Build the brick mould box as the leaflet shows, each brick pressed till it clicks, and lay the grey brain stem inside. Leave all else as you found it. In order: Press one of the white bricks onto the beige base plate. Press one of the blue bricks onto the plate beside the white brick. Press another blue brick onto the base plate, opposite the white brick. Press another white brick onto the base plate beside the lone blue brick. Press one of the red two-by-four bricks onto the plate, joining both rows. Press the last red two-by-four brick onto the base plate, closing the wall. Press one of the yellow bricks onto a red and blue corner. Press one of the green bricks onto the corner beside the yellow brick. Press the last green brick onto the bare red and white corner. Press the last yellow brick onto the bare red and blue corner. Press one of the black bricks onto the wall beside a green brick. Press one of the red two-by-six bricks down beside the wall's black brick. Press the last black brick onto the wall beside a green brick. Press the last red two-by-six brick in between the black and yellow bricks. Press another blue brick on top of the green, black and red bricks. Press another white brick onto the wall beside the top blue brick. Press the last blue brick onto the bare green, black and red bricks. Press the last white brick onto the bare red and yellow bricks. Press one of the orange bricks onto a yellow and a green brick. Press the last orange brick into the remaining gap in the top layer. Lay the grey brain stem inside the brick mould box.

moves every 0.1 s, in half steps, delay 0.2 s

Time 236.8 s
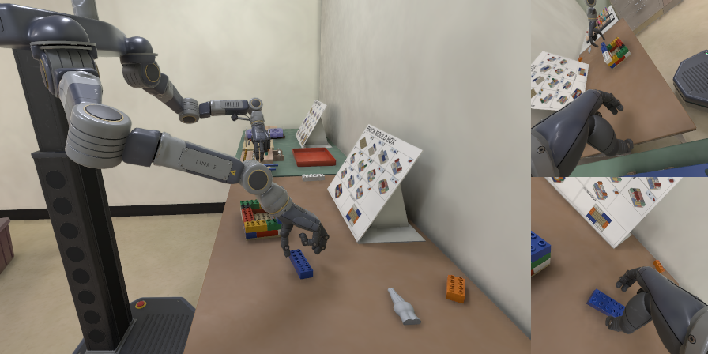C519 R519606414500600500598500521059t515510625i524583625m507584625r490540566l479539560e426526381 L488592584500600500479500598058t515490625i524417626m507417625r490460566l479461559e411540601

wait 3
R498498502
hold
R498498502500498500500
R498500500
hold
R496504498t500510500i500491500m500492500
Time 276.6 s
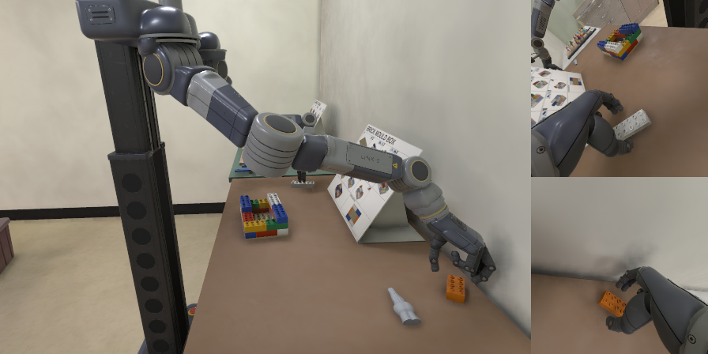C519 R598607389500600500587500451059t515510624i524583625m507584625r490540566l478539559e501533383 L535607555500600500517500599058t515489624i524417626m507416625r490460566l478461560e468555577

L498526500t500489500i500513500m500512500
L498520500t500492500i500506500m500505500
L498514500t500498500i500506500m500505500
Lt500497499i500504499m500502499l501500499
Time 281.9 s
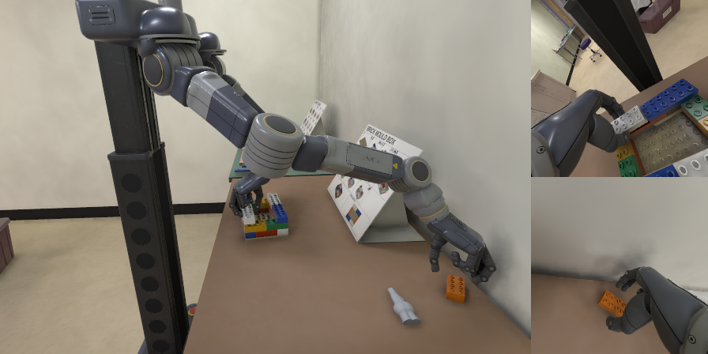C519 R598607389500600500587500451059t515510624i524583625m507584625r490540566l478539559e501533383 L483601459499600500599501515026t515475624i524434625m507433625r490457556l478458551e501554535

L498508504
hold
L498506502
hold
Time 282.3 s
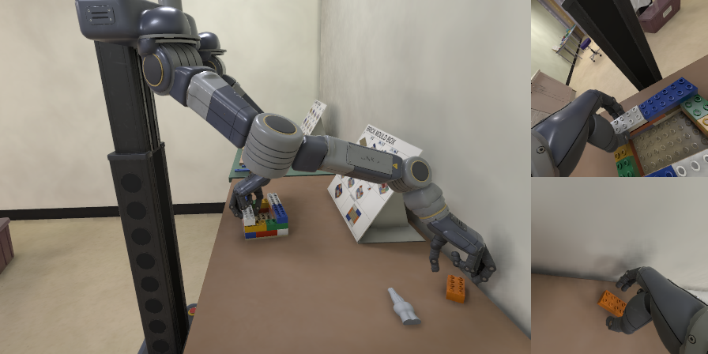C519 R598607389500600500587500451059t515510624i524583625m507584625r490540566l478539559e501533383 L483602459499600499599501515026t515475624i523434625m507433625r490457556l478458551e501554535

hold
L498502502
L498498502
L500498504
L500500504
L498502504
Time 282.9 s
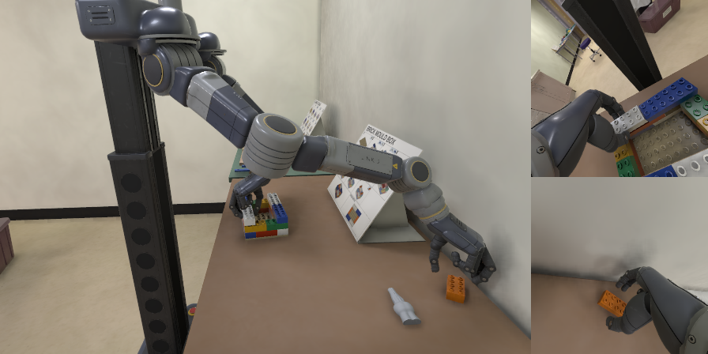C519 R598607389500600500587500451059t515510624i524583625m507584625r490540566l478539559e501533383 L483601460499600500599501515026t515475624i523434625m507433625r490457556l478458551e501554535

hold
L498504502
L498508502
hold
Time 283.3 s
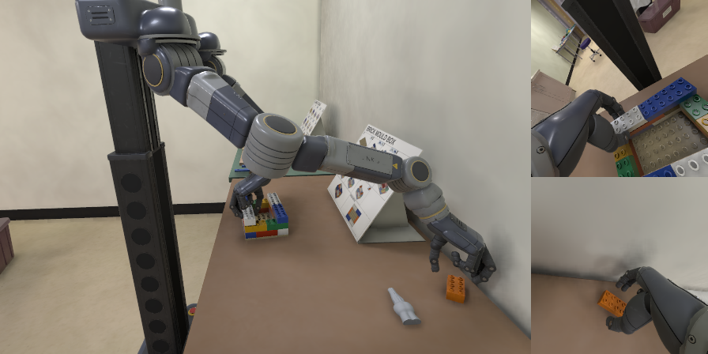C519 R598607389500600500587500451059t515510624i524583625m507584625r490540566l478539559e501533383 L483602460499600500599501515026t515475624i523434625m507433625r490457556l478458551e501554535

hold
R500508496500502500500t500505500i500496500m500496500 L498502502t501486497i499508498m500506498
R499520490t500513500i500488500m500488500 L498500502t500495499i500503499m500502499
R499524490500502500500i500488500m500488500 L498500502t500501500i500499500m500499500
R499524492t500511500i500488500m500488500 L498496502t500502500i500498500m500498500
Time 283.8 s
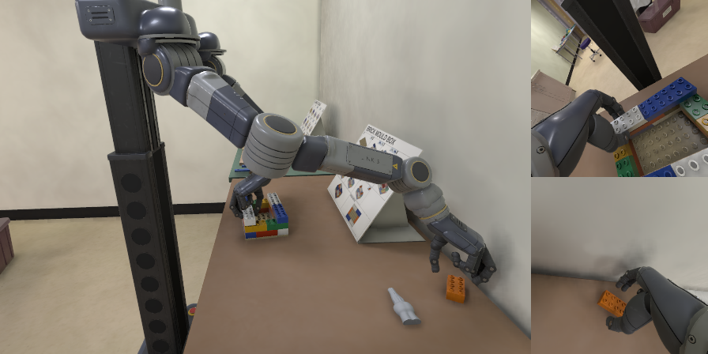C519 R598609388500600500587500451050t515514624i524579625m507580625r490540566l478539559e501534384 L483602460499600500599501515027t515475624i524433625m507433625r490457556l478458551e501554535

R500520498500502498500t500509500i500495500m500495500 L498488502t500503500i500497500m500497500
R498514500t500502500i500495500m500495500 L498476502t500504500i500496500m500496500
Rt501499500i500499500m500499500 L498470502i500495500m500495500r500502504l501502503
Rt502511497i499493498m499494498r500500498l501501499 L494470500t500502500r500501503l500501503
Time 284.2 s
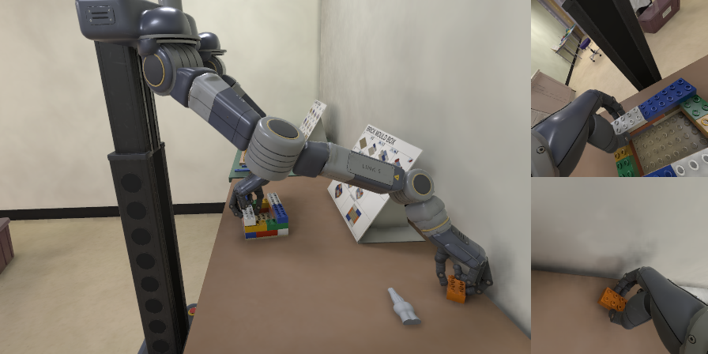C519 R599614387500600500586500449030t514524625i524569626m507569625r490540566l478539559e502535387 L483599460499600500599501515033t515479624i524430625m507430625r490457556l478458551e501554535

R496500502t503525492i498488496m499489495r500500497l501501498 L474480496r500502507l500501504e508492493
Rt503531489i498485495m499486494l501500497 L458492495500502498500r500501504l500501502e499500492
Rt503529490m500487495r500500497l501500497 L464502496l501502504
Ri499485496m500486495r500500497 L478510499500500498500r500500502
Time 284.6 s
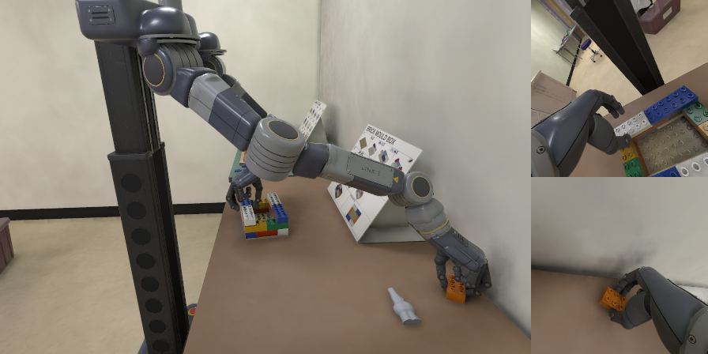C519 R599614387500600500586500449026t515526624i523567625m506567624r490540564l479540558e502535387 L479595459499600500599501515039t515480624i524426626m507426625r490459561l478459555e502553534

Rm500487495r500500497l500500498 L492518501r500500502l501501504
Rt502526491i498486496m499488496r500500497l500500498 L498522502r500500502l500500502
Rt502524492i498488496l500500498 L498522502r500500502
Rt502522493i498489497m499490497r500501497l500501498 L498524502r500500502
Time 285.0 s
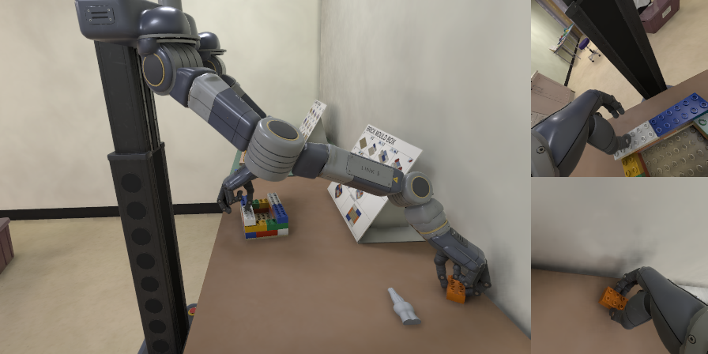C519 R598614386501600500586500449026t515526624i524567625m507567625r490540561l479539554e502535387 L476598458500600500599500515039t515481624i524426626m507426625r490460564l479461559e501554534

Rt502520494l500501498 L498530502
Ri499490498m500491497r500501498 L500532502t500499501
Rt502519495r500501498l500501499 L500534504
Rt501518495l500501499 L498536504t499499502
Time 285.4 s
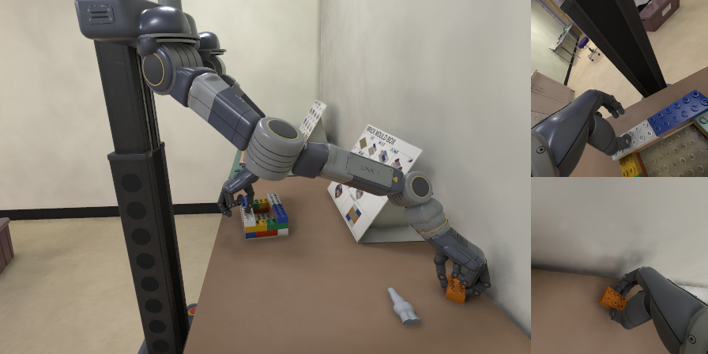C519 R598614387501600500586500449026t515526624i524567625m506567625r490541558l479540552e502535387 L476599458502600499599498515039t516481623i524426626m507426625r490460566l478461559e500555534

Rt501517495i499490497r499501499
Rt501516495i499491497m499492497r499501499l500501499
Rt501516496 L500526504t499499502
Rt502518495r500501499 L500514504
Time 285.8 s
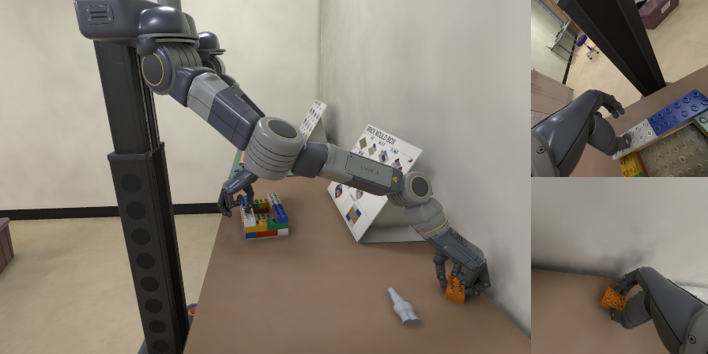C519 R598614387501600500586500449027t515526624i524567625m507567625r490542556l478541551e502535387 L476599458504600500599496515039t515480623i524426626m507426625r490460566l478461559e501555534

Rt502521494i499490497m500491497 L500500502
Rt502523493i498489497m500490497 L498488502
Rt503524493 L498486502
Lt500501500
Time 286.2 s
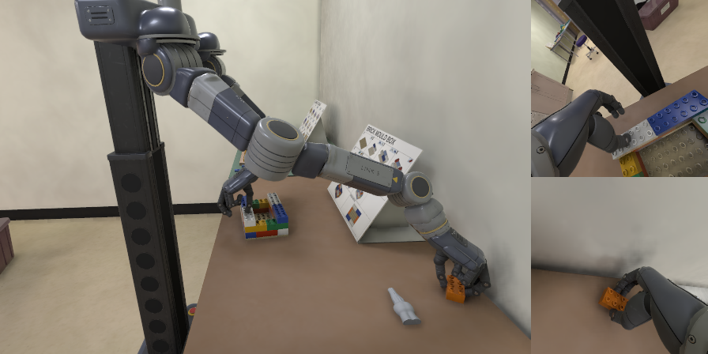C519 R599614387500600500586500449026t514525624i524566625m506567625r490543556l478542551e502536387 L476598458502600500599498515038t515480625i524426626m507426625r490460566l478461559e501555534

Ri499489497 Lt500501499
Rt502522493
hold
Rt502520494i499490497m499491496
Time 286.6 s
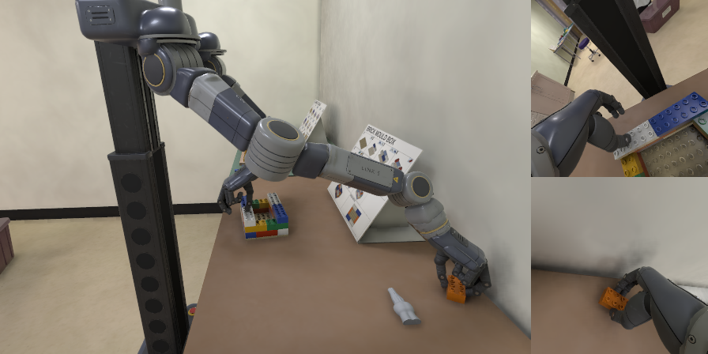C519 R599614387501600500586500449026t514526624i524566625m506567625r490543556l478542551e502535387 L476597458500600500599500515039t515480625i524426626m507426625r490460566l478461559e501555534

hold
R496498504t502519495m500491497
hold
Rt502520494
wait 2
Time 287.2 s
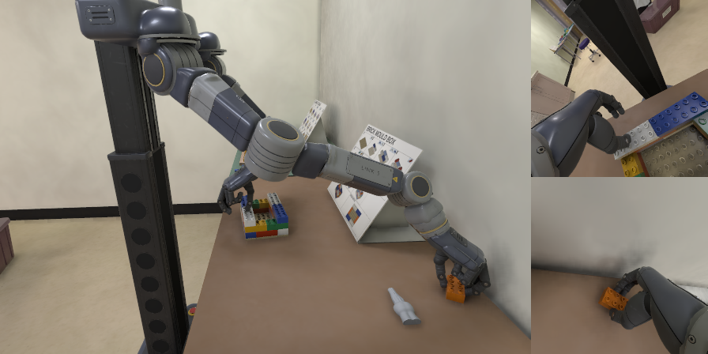C519 R598614387500600500586500449027t514525624i524566625m507567625r490543556l478542551e502535387 L476597458500600500599500515039t515481624i524426626m507426625r490460566l478461559e501555534

R498494502 L498492506500498500500t500508500i500492500m500492500
R498486502 L501486514500494500500t500509500i500490500m500490500
R498474502 L509486540500484500500e487504549
R496464504 L514490567500474500500e467514582
R491450509498496500500 L518496585500466500500e442520600
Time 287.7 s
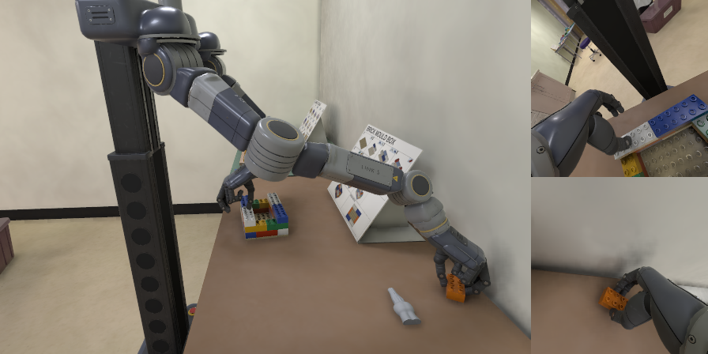C519 R598612387500600500586500449026t514526624i524566625m507567625r490543556l478542551e501535385 L476595461500600500598500518054t514487624i524419626m507418625r490460566l478461559e499555539

R485440515498492502500 L518498593500462500500e426520601
R473436524500486502500 L518498593502462500500e418512597
R462440537500478502500 L520500591502462500500e415502588
R449454549500470502500e465488460 L522500589502462500500e417490582
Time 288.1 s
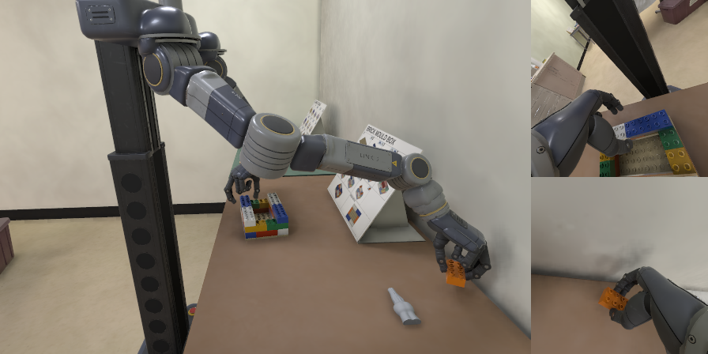C519 R596601389500600500588500453026t514526624i524566625m507567625r490543556l478542551e498531378 L481594479500600499590500543058t515489624i524417626m507416625r490460566l478461559e484559561

R440470558500464502500e459494463 L526502589502462500500
R434484562500462502500e460500469 L532502584500460502500
R434494564500462502500e464502476 L535500580500460502500
R434498566500462502500e469502480 L541500574502462500500
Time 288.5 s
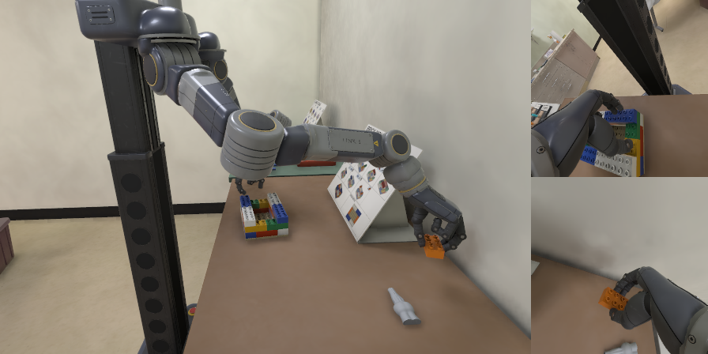C519 R583592402499600499598501479026t514526624i524566625m507567625r490543556l478542551e489530370 L487594500500600499571500570058t515489624i524416626m507416625r490460566l478461559e465556577

R434500564498462502500e473500484 L547500569502462500500
R434500564498462502500e477500485 L552500563500462500500
R434500564500460502500e481496487 L558500558500462500500
R434500564500460502500e485494489 L562500554502462500500
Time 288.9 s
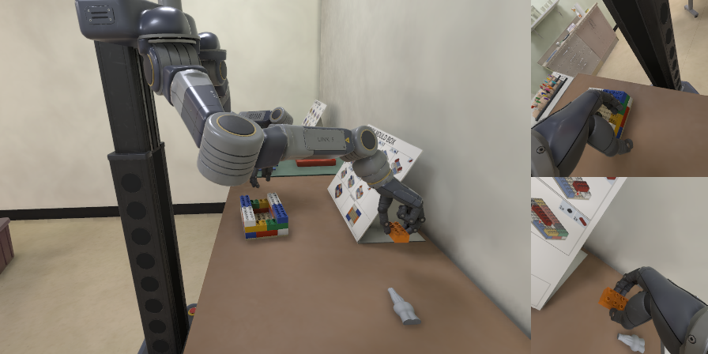C519 R569592416499600497600502507026t514526624i524566625m507567625r490543556l478542551e482530366 L498594515500600499548501588058t515489624i524416626m507416625r490460566l478461559e454553583

R436498562500462502500e489492491 L565500550502462500500
R434500564498462502500e496492494 L567500548500462498500
R434500562498462500500t503519495e500492496 L567498548500462498500
R434500564498462500500e504492498 L565498550502462500500
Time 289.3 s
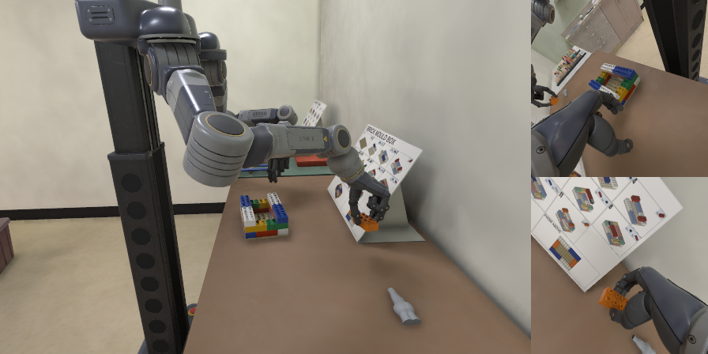C519 R557592428498600496594503533026t514526624i524566625m507567625r490543556l478542551e479529364 L510594525499600500524500597058t515489624i524416626m507416625r490460566l478461559e453553583

R434498564498462502500e510490499 L567500548502462500500
R434498564500462502500e514490503 L567500548500462498500
R434500562500462500500e516492505 L567500548500460498500
R434500562498462500500 L567498548502460498500
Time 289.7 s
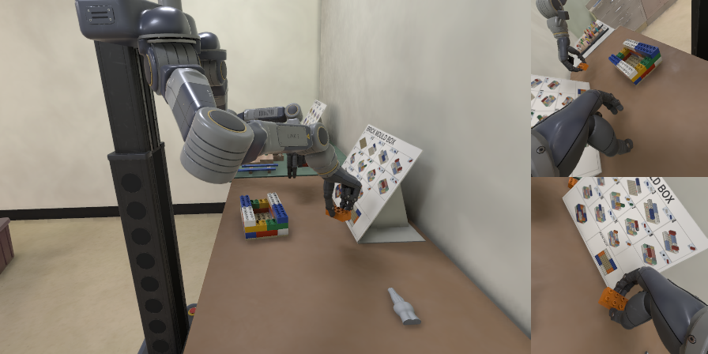C519 R542592442499600494581504559027t515525624i524566625m507567625r490543556l478542551e481527364 L526594536499600500495500600058t515489624i524416626m507416625r490460566l478461559e456552584

R434500562498462500500 L567498548502462498500
R434500562498462500500 L567498548500462498500
R434498564500460500500 L567500546500462500500e528488506
R432498565500460500500 L567500546500462500500e530486506
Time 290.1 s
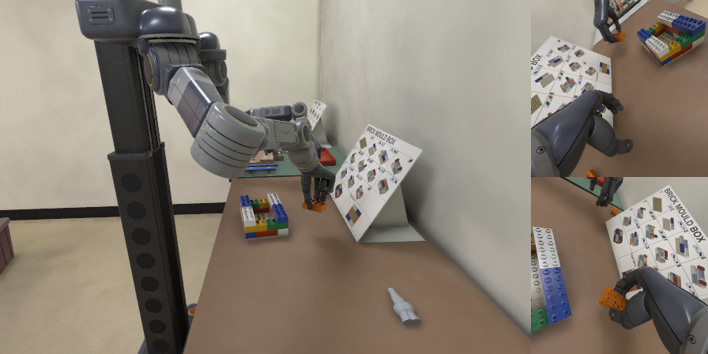C519 R527592458502600493558505582027t515525624i524566625m507567625r490543556l478542551e486526367 L543594548500600500462500593058t515489624i524416626m507416625r490460566l478461559e461551584

R434500562498462500500 L567498548502462498500e530486504
R434500562498462500500 L565500548502462498500e530488502
R432500563500462500500 L565502548502462498500e534488500
R432498563500462500500 L567508546500462498500e536488498
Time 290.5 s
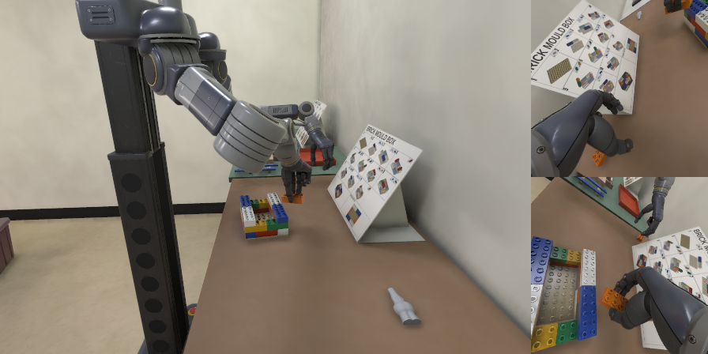C519 R513592472504600492531506595027t515525624i524566625m507567625r490543556l478542551e496527374 L558594559500600500437500578058t515489624i524416626m507416625r490460566l478461559e468547585

R434498562500462498500 L567512546500462498500
R436500560500462498500 L561520542502464500500
R438502558500464500500 L552528537502468500500
R449506547500472500500 L538536528502478498500
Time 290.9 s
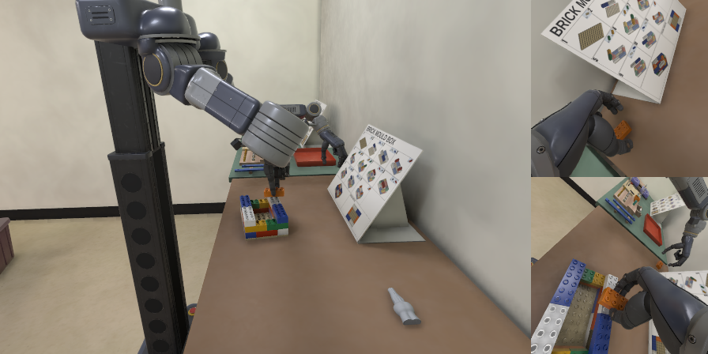C519 R498592486507600494502506600027t515525624i524566625m507567625r490543556l478542551e506529387 L573598569499600500418500557058t515489624i524416626m507416625r490460566l478461559e476545584

R462512533500480500500 L521538517502486498500
R479514515500488498500 L508530505
R490512505 L502516500
L500506498
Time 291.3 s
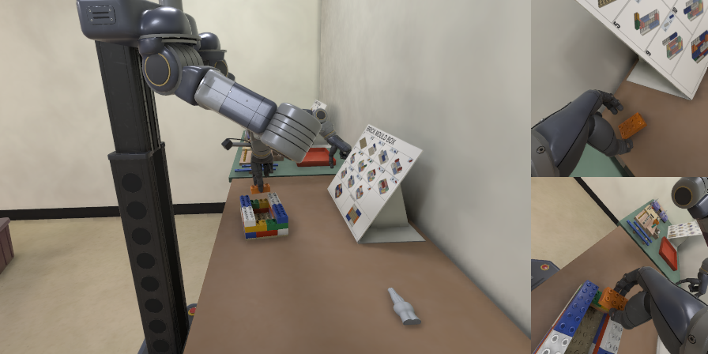C519 R490594494509599494485507599027t515525624i524566625m507567625r490543556l478542551e511531397 L579605574500600500411500546058t515489624i524416626m507416625r490460566l478461559e481545581

hold
L498498498500498500500
L496498498
hold
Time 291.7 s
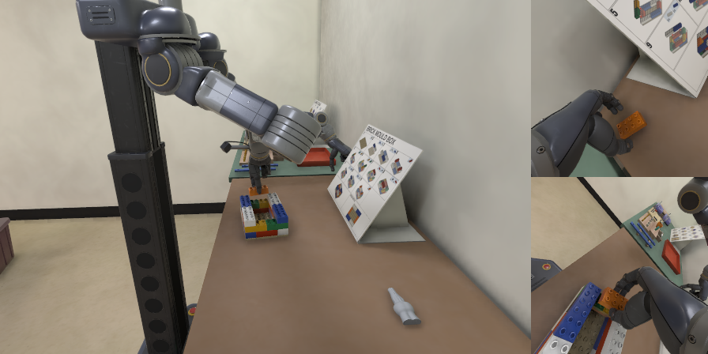C519 R490595494509599494485507599027t515525624i524566625m507567625r490543556l478542551e511531397 L579606574500600500411500546058t515489624i524416626m507416625r490460566l478461559e481546581

hold
hold
R498500496 L500496496
R498500494 L500496494
hold
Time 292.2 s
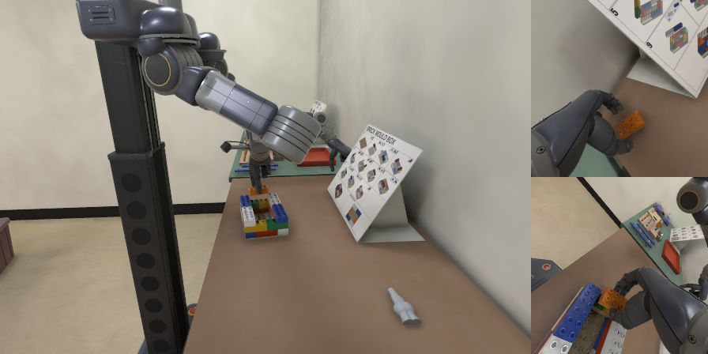C519 R490595494509599494485507599027t515525624i524566625m507567625r490543556l478542551e511531397 L579606574500600500411500546058t515489624i524416626m507416625r490460566l478461559e481546581

hold
hold
R500506498502500502500e500496498
R500514498502502502500e498500494
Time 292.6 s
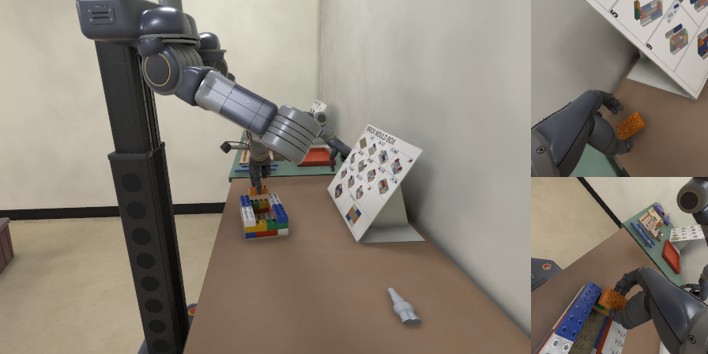C519 R490595494509599494485507599027t515525624i524566625m507567625r490543556l478542551e510531397 L579606573500600500411500546058t515489624i524416626m507416625r490460566l478461559e481546581

R496512496
R492504497502500500500 L498498498
R496504496504500502500
R500508498504500506500
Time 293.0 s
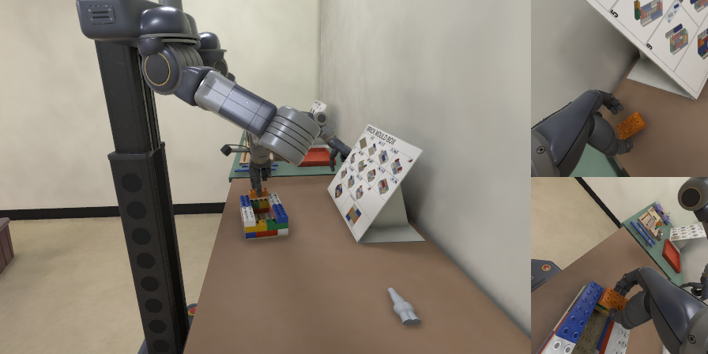C519 R490598494508600496486506599027t515525624i524566625m507567625r490543556l478542551e510532396 L579606573500600500411500546058t515489624i524416626m507416625r490460566l478461559e481546581

R500512496507500512500
R504516496509500513500
R502512496
R500506498502500502500
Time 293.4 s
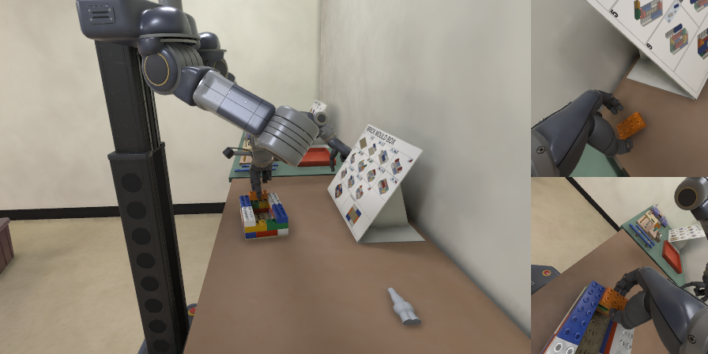C519 R490600493500600501486500599027t515525624i524566625m507567625r490543556l478542551e509531393 L579606573500600500411500546058t515489624i524416626m507416625r490460566l478461559e481546581

R498506498
R498508498
R498506498
hold
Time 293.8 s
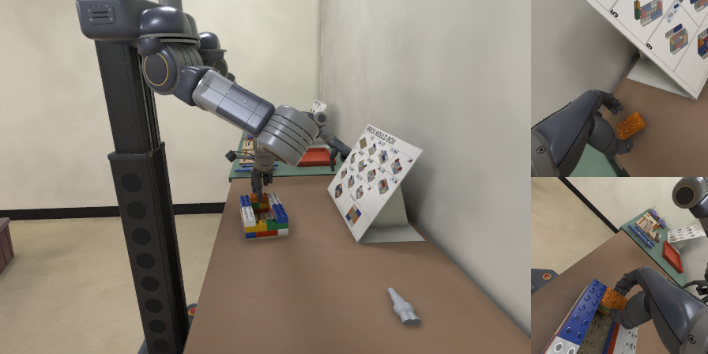C519 R490602493500600502486498599026t515525624i524566625m507567625r490543556l478542551e508531393 L579606573500600500411500546058t515489624i524416626m507416625r490460566l478461559e481546581

hold
Rt502529490i498486496m499487495 L500510496t500491500i500508500m500508500
Rt503533487i497484495m499485493 L500520494t500487500i500512500m500512500
Rt503534487i497483495m499483493 L499526492500498500500t500488500i500512500m500512500
L500526494t500489500i500512500m500512500
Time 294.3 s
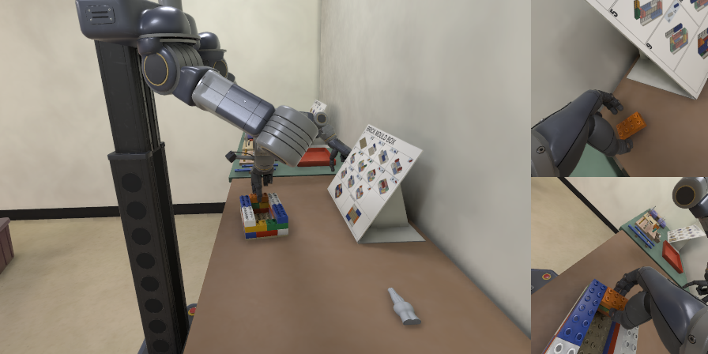C519 R490602493500600502486498599026t515525624i524566625m507567625r490543556l478542551e508531393 L579608573500600500411500546050t515486625i524420626m507420625r490460566l478461559e482546580

R498508498t504534487 L500520496t501497499i500503499m500502499l501500500
R500514498 L500512498t501486496i499508498m499507498r500500498l501500499
R500518498 L498508500t503474491i498512496m499511496r500500497l501500497
R498524498 Lt504467488i498517496m499515495
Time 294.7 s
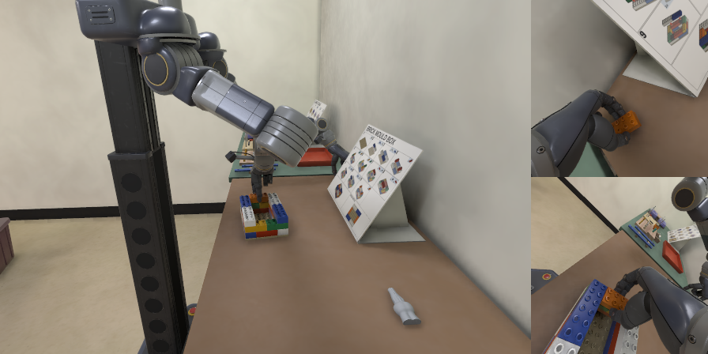C519 R490602493499600502486498599026t515526624i523566625m507566625r490543556l478542551e508531393 L580613572500600500411500545028t515475624i524432625m507431624r490460566l479461559e483548578

R500524498 Li498516495r500500497
R500524498 Li498517495m499515494r500500497l501499498
Lt503470489i498516496m499514495l501499498
Lt503472490i499514496m500513495r500500497l500499498
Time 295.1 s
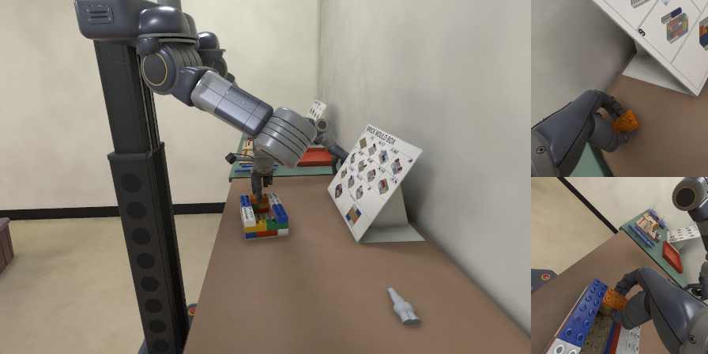C519 R490603493500600503486497599025t515525624i523565625m507565624r490543556l478542551e508532393 L580613572500600500411500545025t515473624i523433625m506433624r490460562l479461556e483548578

R500516496 Lt503474491i499513496m500511496l500500498
R500508496 Lt503476492i499512496m500510496r500499497l500500498
R500504496 Lt502478493i499510497m500509497l500499498
R500500498 Lt501479494r500499498
